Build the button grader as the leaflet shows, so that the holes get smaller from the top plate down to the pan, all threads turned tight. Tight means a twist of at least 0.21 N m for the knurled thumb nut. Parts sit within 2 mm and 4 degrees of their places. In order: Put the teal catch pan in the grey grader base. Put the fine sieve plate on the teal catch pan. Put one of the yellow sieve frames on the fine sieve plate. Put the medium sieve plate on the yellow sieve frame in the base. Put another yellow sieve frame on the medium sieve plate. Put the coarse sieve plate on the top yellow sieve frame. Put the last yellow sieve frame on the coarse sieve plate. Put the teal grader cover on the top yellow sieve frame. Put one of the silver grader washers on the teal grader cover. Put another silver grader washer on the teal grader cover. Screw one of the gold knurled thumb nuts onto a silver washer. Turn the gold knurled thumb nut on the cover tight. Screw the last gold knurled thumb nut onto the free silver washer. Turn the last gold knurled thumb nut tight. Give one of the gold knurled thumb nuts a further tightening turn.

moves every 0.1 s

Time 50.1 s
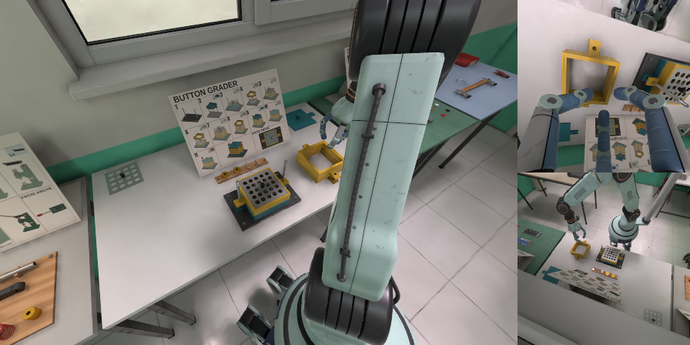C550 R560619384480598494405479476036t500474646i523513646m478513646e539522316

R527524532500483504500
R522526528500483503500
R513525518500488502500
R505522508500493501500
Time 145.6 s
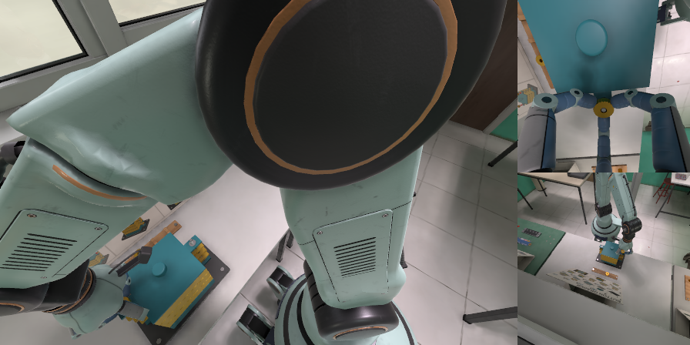C550 R433622263499600501514501401023t500480632i517510631m484510631e505513275

R500500500499554500500
R500499500499553500500
R500499500500553500500i495498497
R500500500500554500500t500503498m504497498
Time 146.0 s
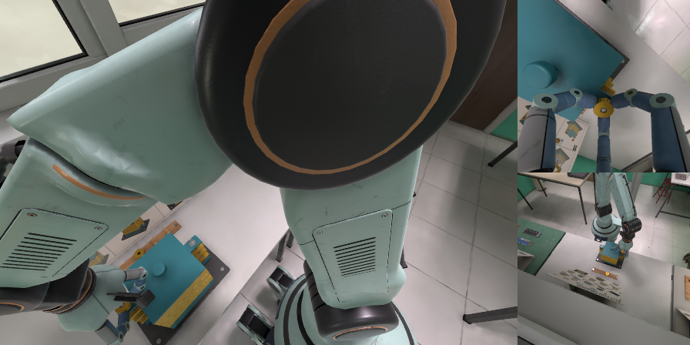C550 R433622263499600501437500422023t500480632i517510631m483510631e505513275

R500500500500554500500
R500499500500554500500
R500500500500553500500
R500500500499553500500
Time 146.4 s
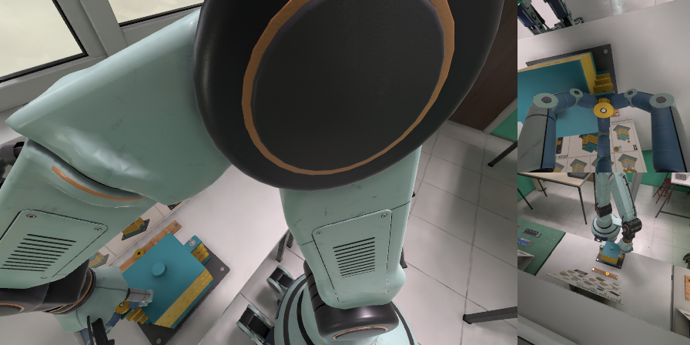C550 R433622263499600501400499493023t500480631i517510631m483510632e505513275

R500499500499554500500
R500499500500553500500
R500500500500553500500
R500500500500553500500
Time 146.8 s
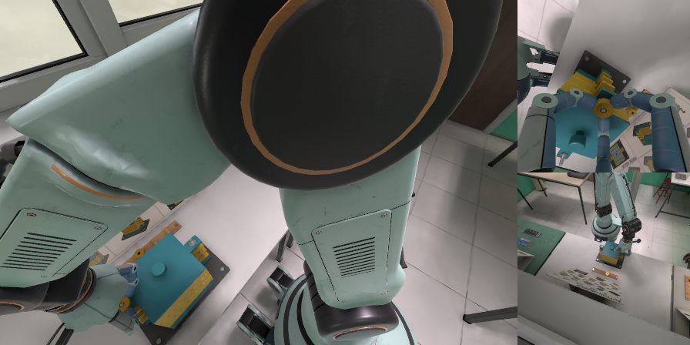C550 R433622263499600500427499568023t500480631i517510631m483510632e505513275

R500499500500553500500
R500499500500554500500
R500500500500554500500
R500500499500554500500
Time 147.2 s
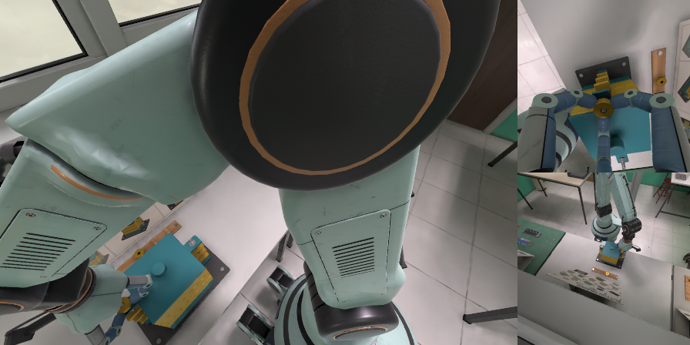C550 R433622263499600501500499600023t500480631i517510631m483510632e505513275

R500499499500554500500
R500500500500553501500
R500500500500553501500t500501500i498499499m502498499
R500499500500553500500t500500501i499500500m500499500
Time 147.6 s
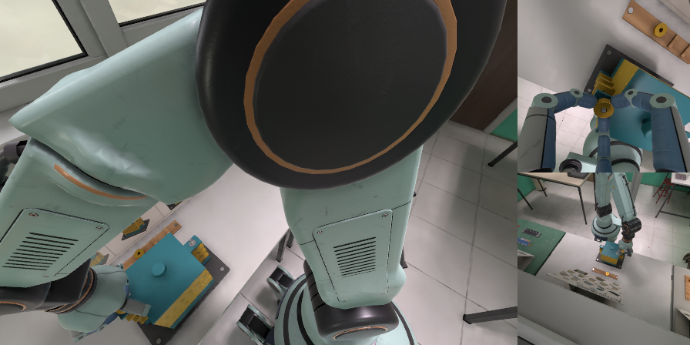C550 R433622263499600500573501569023t500480632i517510632m483510632e505513275

R500500500500530500500t500498500i502501500m498501500
R500500500500486500500t500497500i503502500m497502500
R500500500500456500500t500497499
R500500500500447500500i501501500
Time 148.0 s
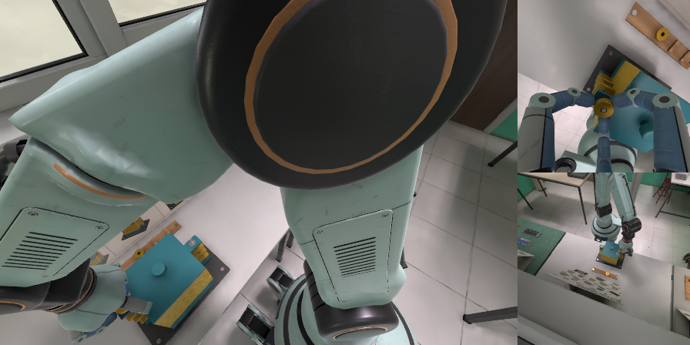C550 R433622263499600500552501585030t500477632i520512632m480512632e505513275

R500500500501447500500t500499500i501500500m499501500
R500500500501447500500m499500500
R500500500500447500500t500499501i501500501
R500500500500447499500i501501501
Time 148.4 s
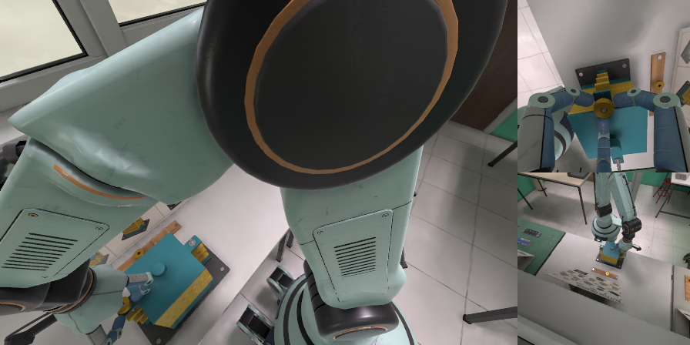C550 R433622263499600501474499596032t500476632i521512632m479512632e505513275

R500500500500447500500
R500500500500446500500
R500500500500446500500
R500500500500447500500
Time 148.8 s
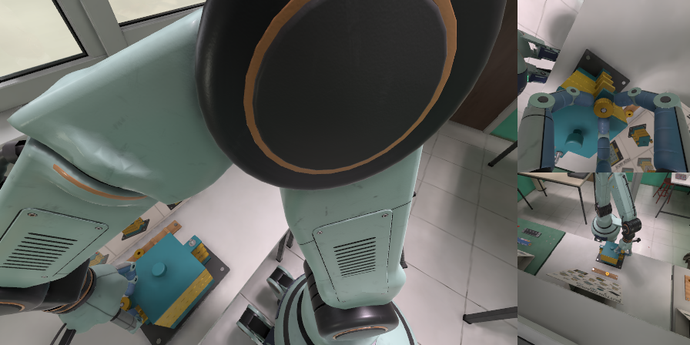C550 R433622262499600500411499546032t500476632i521512633m479512632e505513275

R500500500500447500500
R500500500500447500500
R500500500501446500500
R500500500501446500500
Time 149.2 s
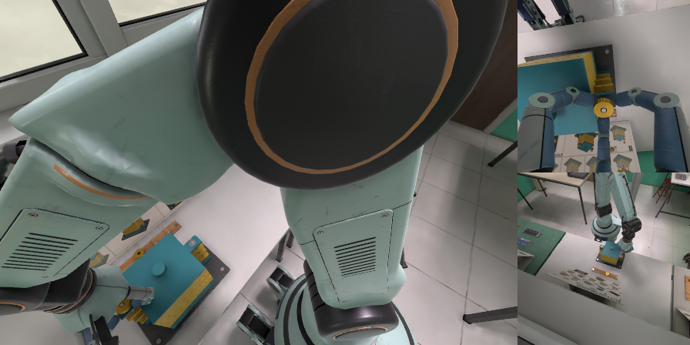C550 R433622263499600501406499466032t500476632i521512633m479512632e505513275

R500500500500446500500
R500500500500447500500
R500500500500447500500
R500500500501447500500
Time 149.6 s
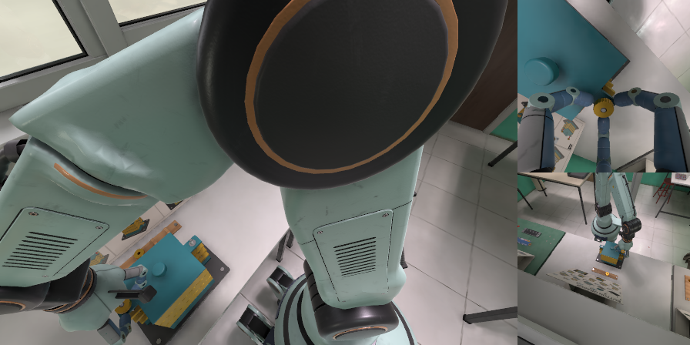C550 R433622263499600500460500408032t500476632i521512633m479512632e505513275

R500500500501447500500
R500500500500447500500
R500500500500446500500
R500500500500446500500
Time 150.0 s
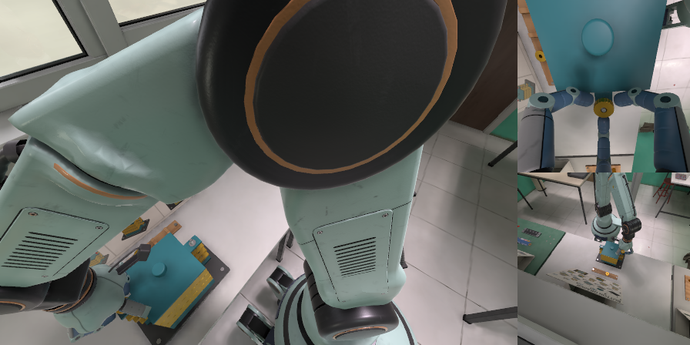C550 R433622263499600500540501408032t500476632i521512633m479512632e505513275

R500500500501446500500
R500500500501447500500
R500500500500447500500t500502499i497498498m502499499
R500500500500447500500t500509496i489493494m510494494
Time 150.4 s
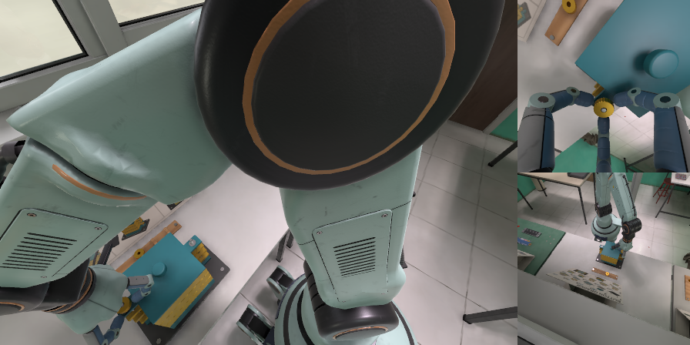C550 R433622263499600500594501467030t500477632i520511632m480511632e505513275

R500500500500459500500t500503499i496498498m504498498
R500500500500481500500t500508496i489494493m511494493
R500500500500495500500t500512493i484490488m516491489
hold
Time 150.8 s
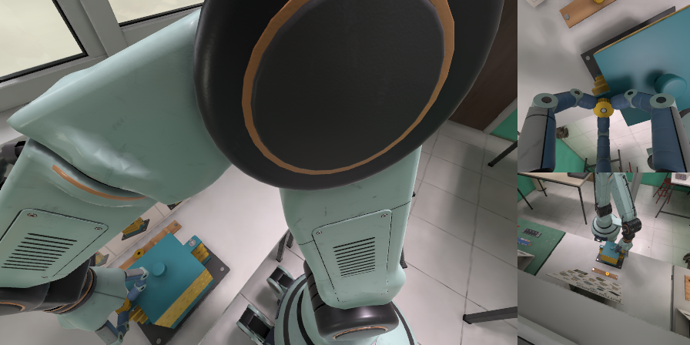C550 R433622263499600501600501494021t500481630i516510630m484509630e505513275

Rt500510495i486491491m514493491
R500499500500513500500t500508496i489493493m512494493
R500499500500534500500t500507496i490494493m510495494
R500500500500548500500t500506497i490495494m508495495
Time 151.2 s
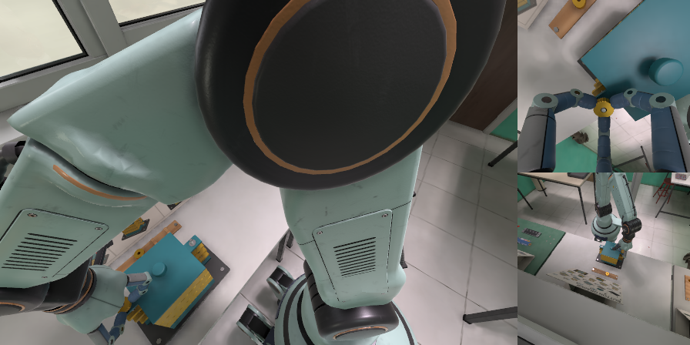C550 R433622263499600501592501461022t500481631i517509630m484510630e505513275

R500500500500553500500t500505497i491497495m507495496
R500500500500554500500t500504498i492497496m506496497
R500500500500554500500i493497496m505496497
R500500500500553500500t500503498i493497496
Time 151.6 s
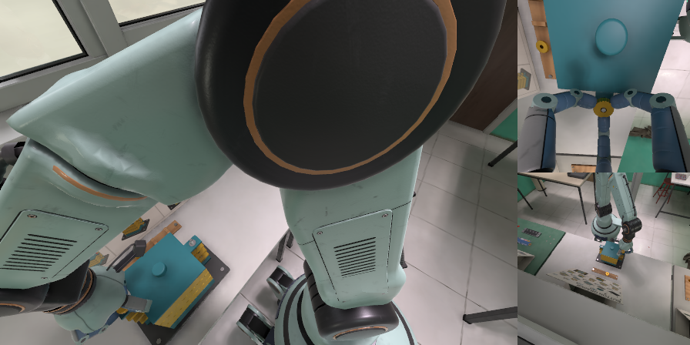C550 R433622263499600501534501406022t500480631i517509631m484510631e505513275

R500500500499554500500
R500500500499553500500i494498497m505497497
R500500500500554500500
R500500500500554500500i494498496
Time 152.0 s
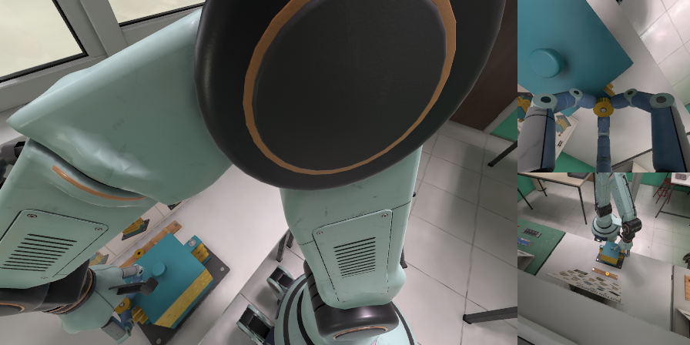C550 R433622262499600501454500411023t500480631i517509631m484509631e505513275

R500500500500553500500
R500500500500554500500
R500500500499554500500t500504498i493497496m506496496
R500500500499554500500t500505498
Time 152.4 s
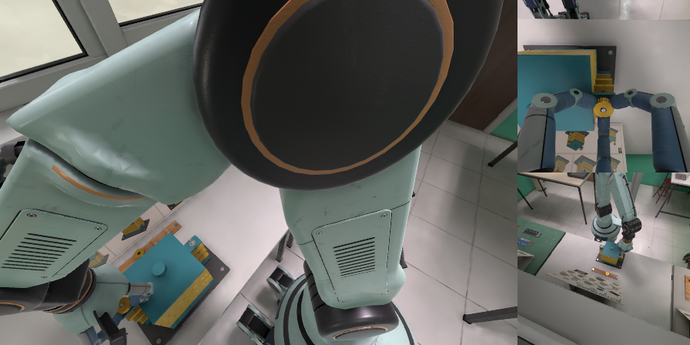C550 R433622263499600500404499473023t500480631i517509630m484509631e505513275

R500500500500554500500
R500500500500553500500i492497496
R500500500500553500500
R500500499500554500500i493497496
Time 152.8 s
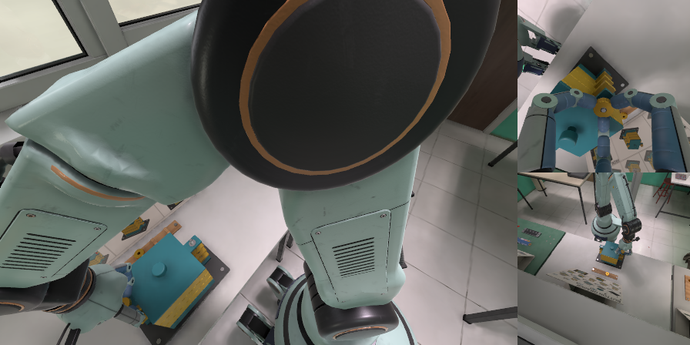C550 R433622263499600501415499552022t500480631i517509631m484509631e505513275

R500500499500553500500
R500500500500553500500
R500500500500554501500
R500500500500554501500
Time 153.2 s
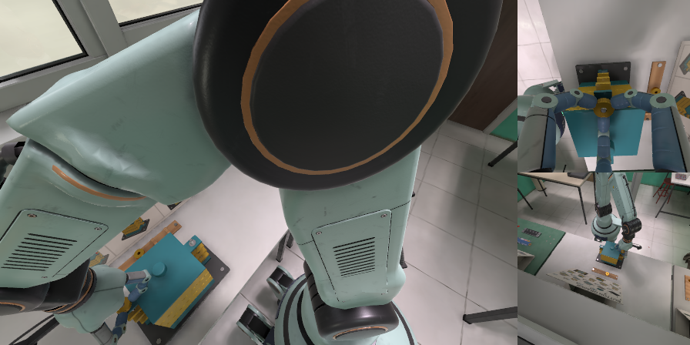C550 R433622263499600501479499598022t500481631i517510631m483510631e505513275

R500500500500553500500
R500500500500554500500
R500500500500554500500
R500500500500553500500t500502499i497499498m503498498
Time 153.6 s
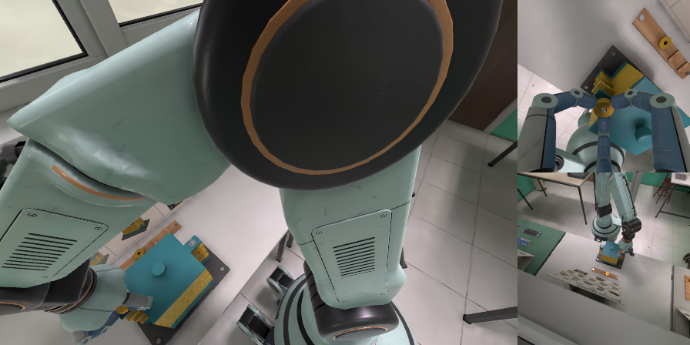C550 R433622263499600501558500582022t500481631i517510631m483510631e505513275

R500500500500553500500t500500499i499500500m501500500
R500500500500529500500t500498500i502501500m498501500
R500500500500486500500t500497500i502501500m498501500
R500500500500456500500
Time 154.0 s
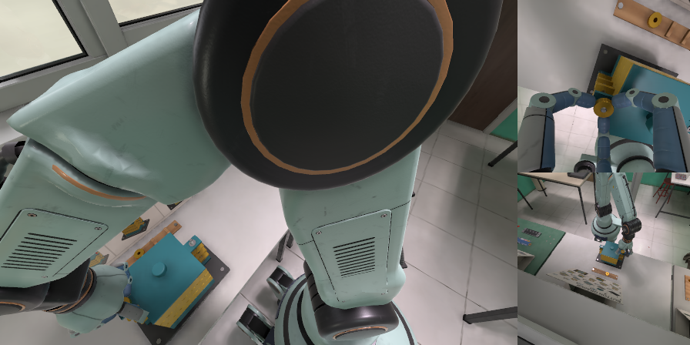C550 R433622263499600500569500573027t500478631i519511631m481511631e505513275

R500500500500447500500
R500500500500446500500t500499500
R500500500500446500500t500499501i501501501m499501501
R500500500500447500500t500499501m498501501
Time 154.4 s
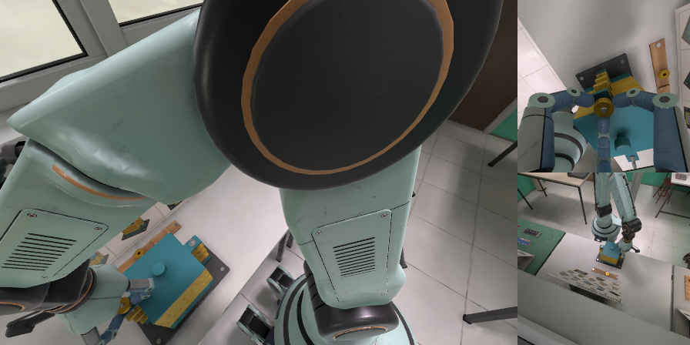C550 R433622263499600501493499600029t500477632i519511631m481511631e505513275

R500500500500447500500t500499501i502501501
R500500500500446500500
R500500500500447500500m499500501
R500500500500447500500
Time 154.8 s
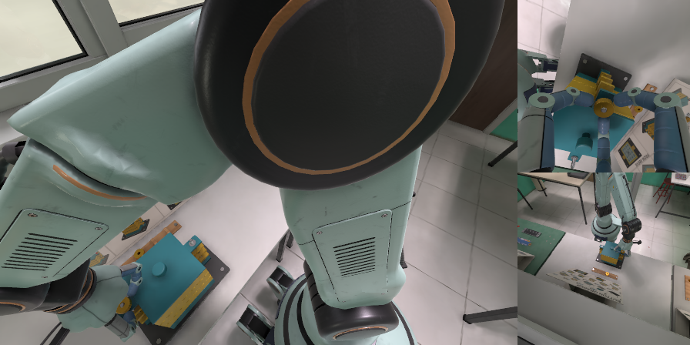C550 R433622263499600500423499563032t500476632i521512632m479512632e505513275

R500500500500446500500i500500501
R500501500500446500500
R500501500500446500500
R500500500500447500500
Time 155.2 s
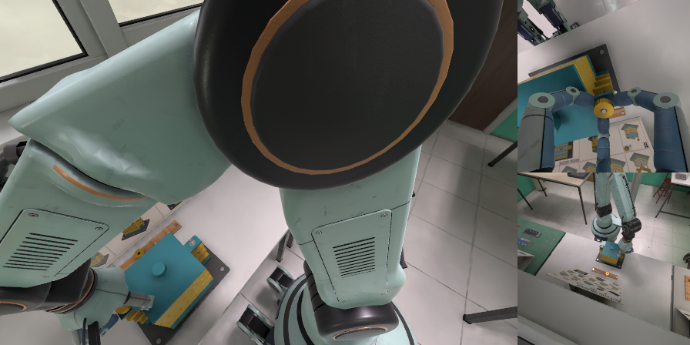C550 R433622263499600500401499486032t500476632i521512633m479512633e505513275

R500499500501446500500
R500500500501447500500
R500500500500447500500
R500500500500447500500
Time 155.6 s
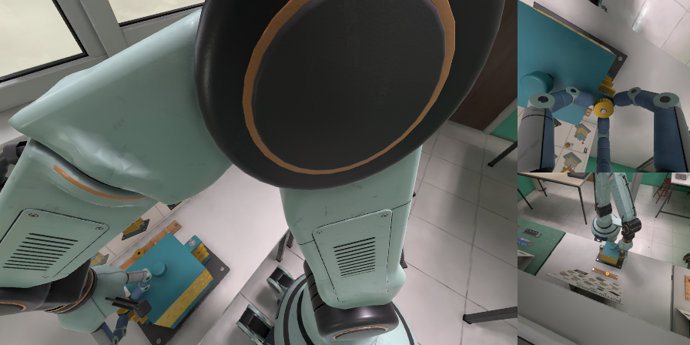C550 R433622263499600500443500418032t500476632i521512633m479512633e505513275

R500500500500446500500
R500500500500447500500
R500500500501446500500
R500500500501446500500
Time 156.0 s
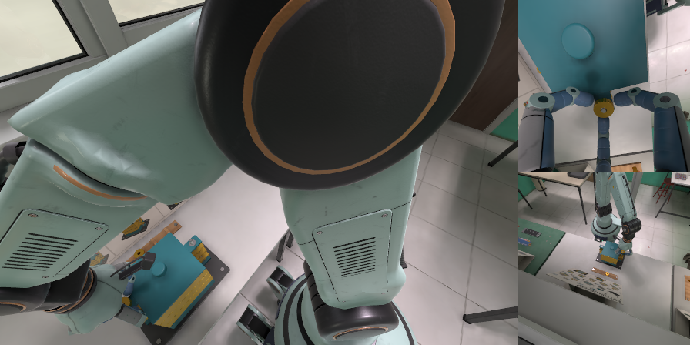C550 R433622263499600501521501402032t500476632i521512633m479512633e505513275

R500500500500446500500
R500500500500447500500
R500500500500447500500
R500500500500447500500t500502500i497498499m503499499
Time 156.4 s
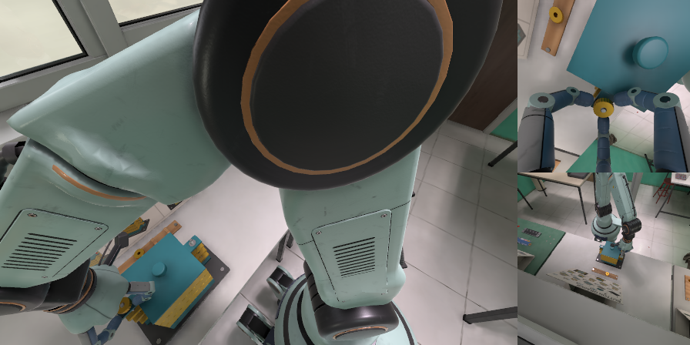C550 R433622263499600500585501448032t500476632i521512633m479512633e505513275

R500500500500447500500t500508496i489494493m511494493
R500500500500458500500t500503499i496498498m504498498
R500500500500480500500t500508496i489493493m511494494
Rt500512493i484490488m516492489
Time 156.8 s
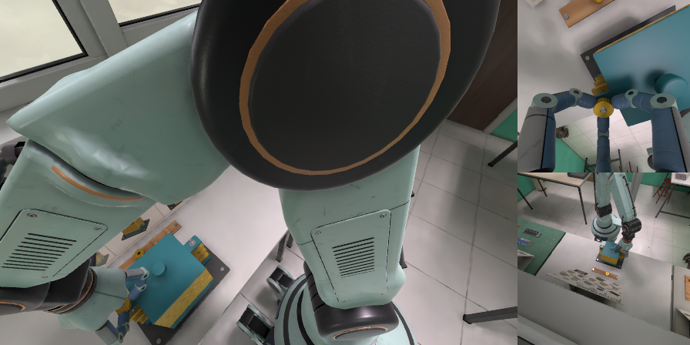C550 R433622263499600500600501494022t500480631i516510631m483509630e505513275

hold
Rt500509494i486491490m513493491
R500499500500512500500t500507497i489493493m511494494
R500499500500534500500t500506497i490494494m510495495
R500500500500549500500t500505497i491494494m509496495
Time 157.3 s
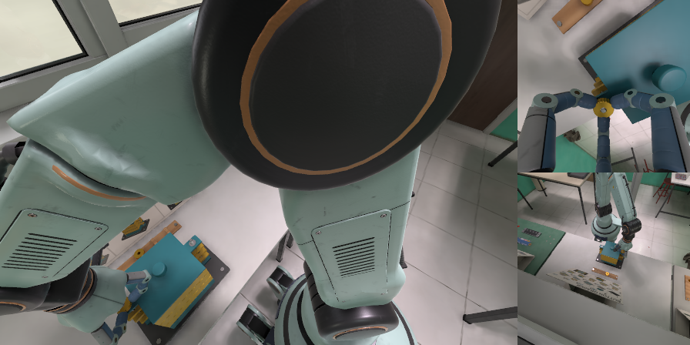C550 R433622263499600500596501470022t500481631i516510631m484509631e505513275

R500500500500554500500t500505497i492495495m508496495
R500500500500554500500t500504498i493496496m506497496
R500500500500554500500t500503498i494496496m506497497
R500500500500554500500m505498497
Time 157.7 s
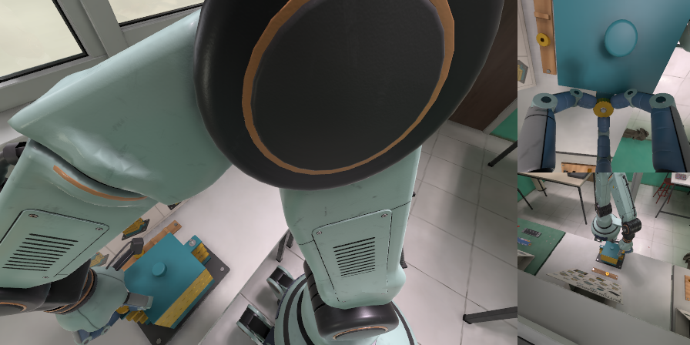C550 R433622262499600500543501410023t500480631i517509631m484509631e505513275

R500500500500553500500
R500500500500553500500
R500500500500554500500t500504498m506497497
R500500500499554500500
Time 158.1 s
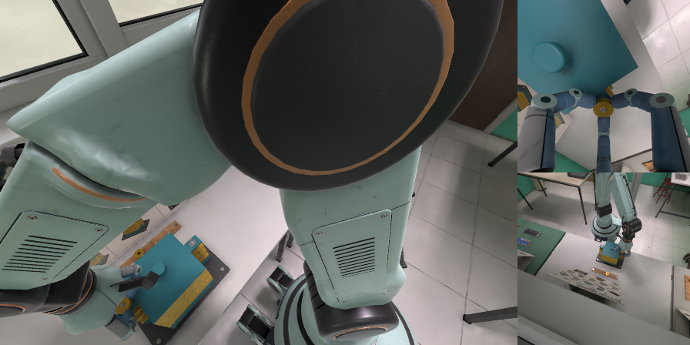C550 R433622262499600501464501407023t500480631i517509631m484510631e505513275

R500500500499553500500i493496496m506497496
R500500500500553500500
R500500500500554500500
R501500500500554500500
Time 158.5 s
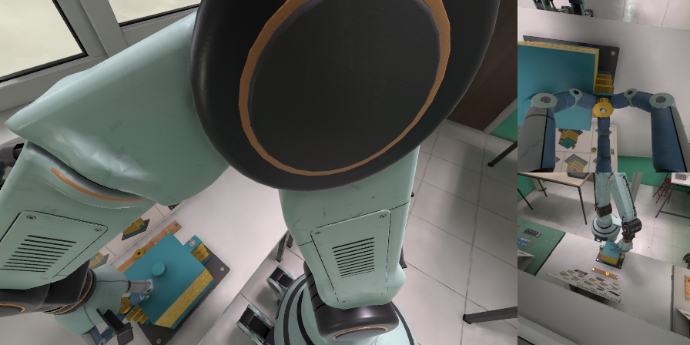C550 R433622262499600501407499463023t500480631i517509631m484509631e505513275

R501500500500554500500
R500500500499553500500
R500500500499553500500t500504498
R500500500500554500500
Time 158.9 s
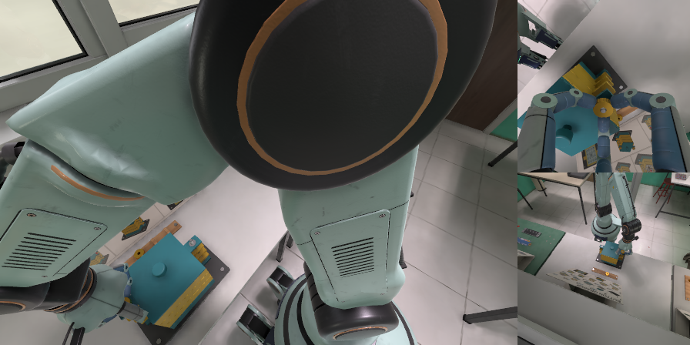C550 R433623263499600500409499542023t500480631i517509631m484510630e505513275

R500500499500554500500
R500500499500553500500
R500500500500554500500
R500500499500553500500
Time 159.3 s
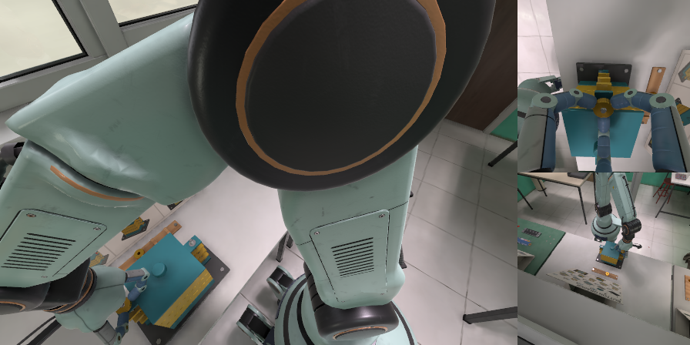C550 R433623263499600500470500595023t500480631i517509631m483510630e505513275

R500500499500553500500
R500500500500554500500m507496496
R500500500501554500500
R500500499501554500500t500502499i496498498m503498498
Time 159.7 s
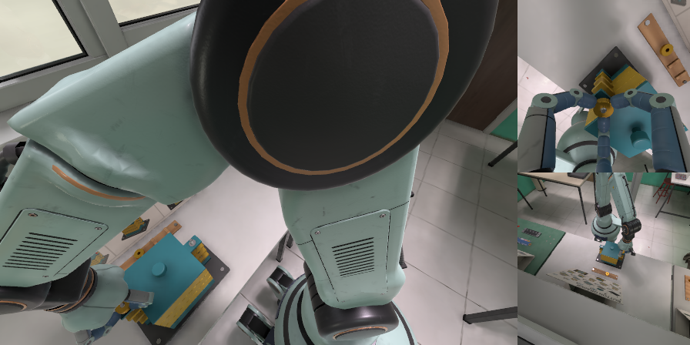C550 R433623263499600501549500587023t500480631i517509631m484510630e505513275

R500500499500553500500t500501500i499500500m500501500
Rt500498500i502501500m498501500
R500500500500489500500t500497500m498501500
R500500500500460500500
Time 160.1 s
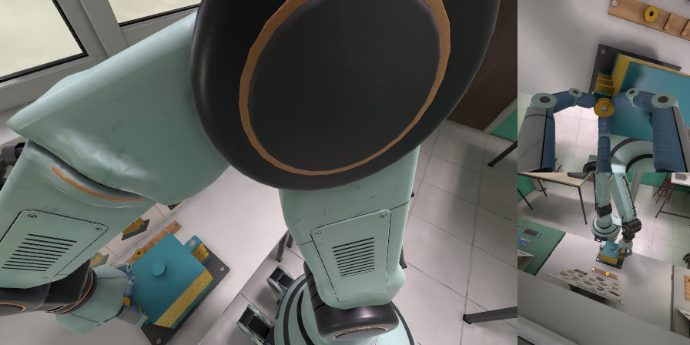C550 R433623262499600500577500564027t500478631i519511632m482511631e505513275

R500500500500451500500
R500500500500451500500
R500500500500451500500
R500500500500452500500
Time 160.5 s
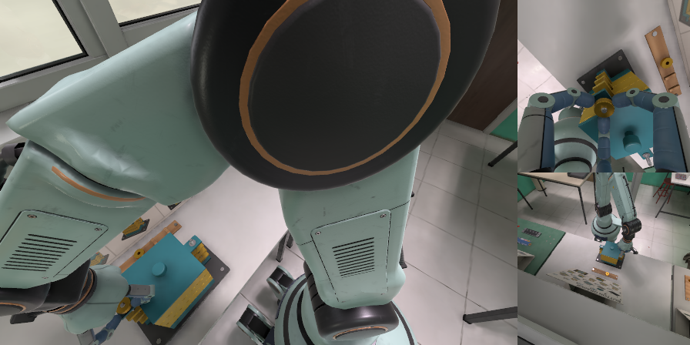C550 R433623262499600500512500599028t500477631i519511631m481511631e505513275

R500500500500452500500
R500500500500451500500
R500500500500451500500t500499500i501501500m499500500
R500500500500451500500m499500501
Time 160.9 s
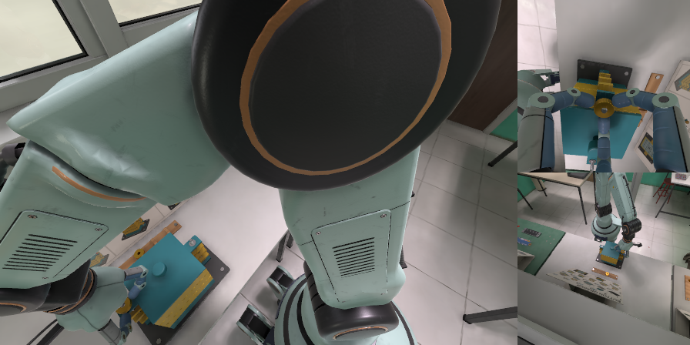C550 R433623262499600501442499581029t500477631i519511631m481511631e505513275

R500500500500452500500
R500500500500451500500t500499501i501501501m499501501
R499500500500451500500m499501501
R499500500500451500500
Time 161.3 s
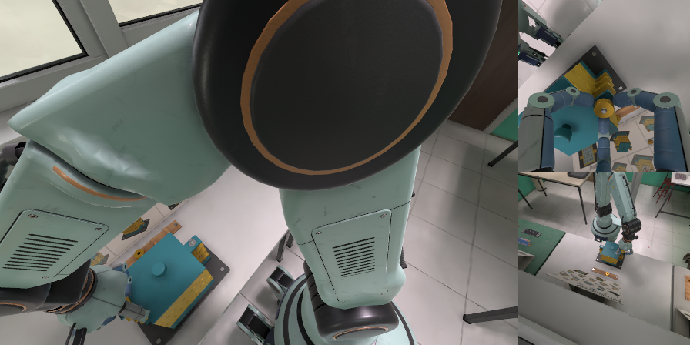C550 R433623262499600500402499520031t500476632i520512632m480512632e505513275

R500500500500451500500
R501500500500452500500t500502500i498499499m502499499
R500500500501451500500t500509496i490494494m510494494
R500500500501462500500t500503499i496498498m503498498
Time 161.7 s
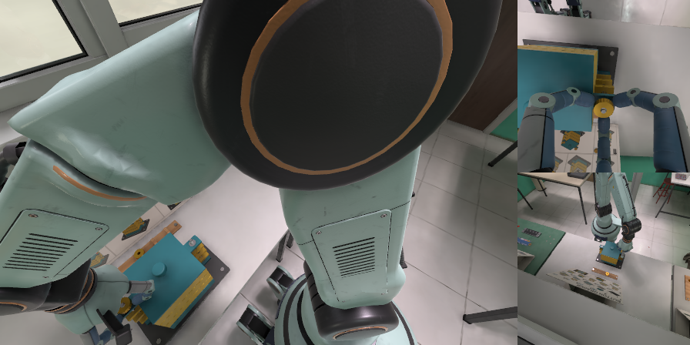C550 R433623262499600501415499448026t500478631i518511631m482511631e505513275

R500500500500482500500t500508496i489493494m511493494
Rt500512493i484490488m517491488
Ri485490489
Rt500510494i487492490m515493490
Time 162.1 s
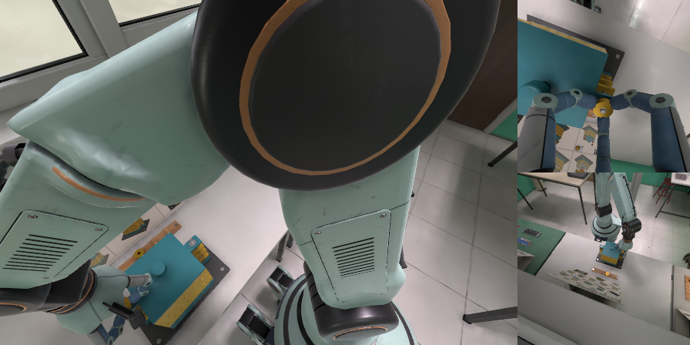C550 R433623262499600501424499435021t500481630i516509630m484509630e505513275

R500500500500512500500t500508496i489493493m512494493
R500500500500531500500t500507496i490494494m510495494
R500500500500544500500t500506497i491495495m509495495
R500500500500549500500t500505497i492495495m508496495
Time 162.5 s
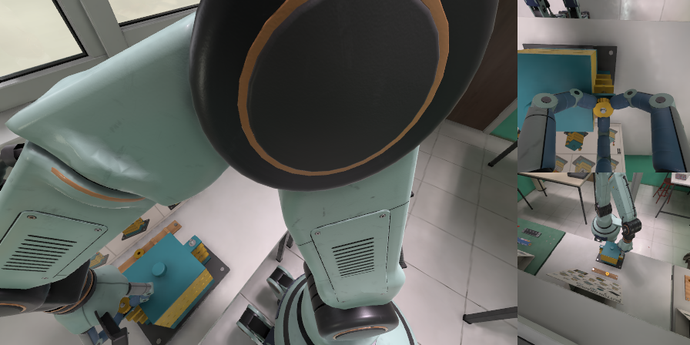C550 R433623262499600501405499470022t500480631i516509630m484509630e505513275

R500500500500549500500i493496496m507496496
R500500500500548500500t500504498i494496496
R501500500499548500500m507497496
R501500500499549500500m506497496
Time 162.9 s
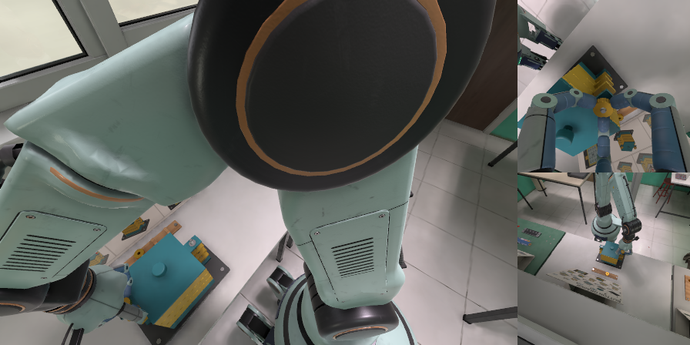C550 R433623263499600500410499543022t500480631i517509631m484510631e505513275

R500500500500549500500i494497496
R500500499500549500500
R500500499500549500500
R500500500500549500500i493496496m507496496
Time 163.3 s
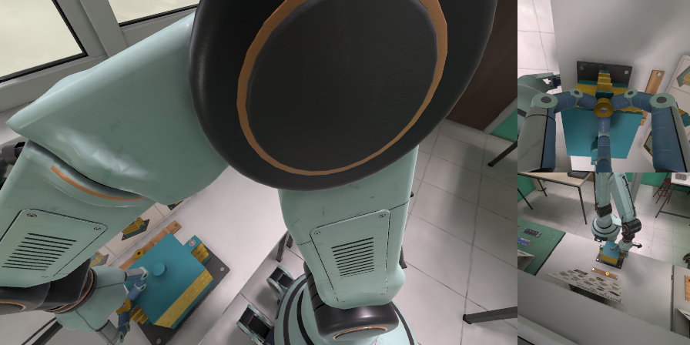C550 R433623262499600500464500593023t500480631i517510630m484510630e505513275

R500500500500548500500m507495496
R500500500500549500500
R500500499500549500500
R500500499501549500500
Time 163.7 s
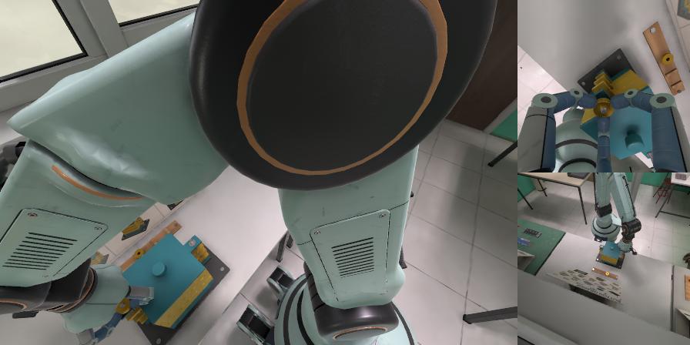C550 R433623263499600500536500593023t500480631i517510630m484510630e505513275

R500500500500549500500t500502499i496498498m504498498
R500500500500548500500t500499500i499500500m500499500
R500500500500538500500t500498500i502501500m498501500
R499500499500518500500t500496500i503502500m496502500
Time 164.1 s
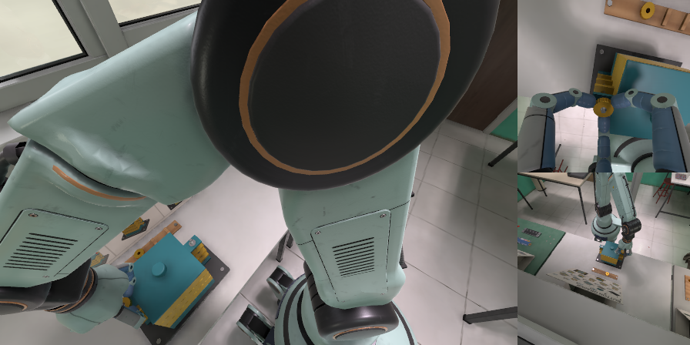C550 R433623263499600500587501549025t500479631i518510631m483511631e505513275

Rt500496500i503502500m496502500
R500501500
Rt500498500
Rt500498501i502501501m498501501
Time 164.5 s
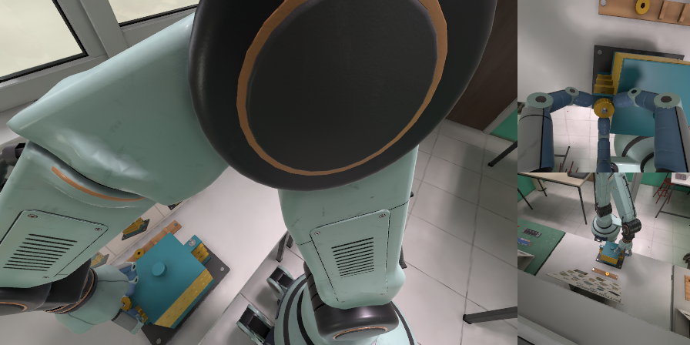C550 R433623263499600500589501546033t500475631i521512631m479512631e505513275

R500494500i502501501
R500485500i502501501
R492482497500493500500
R476484493500480500500m499500501
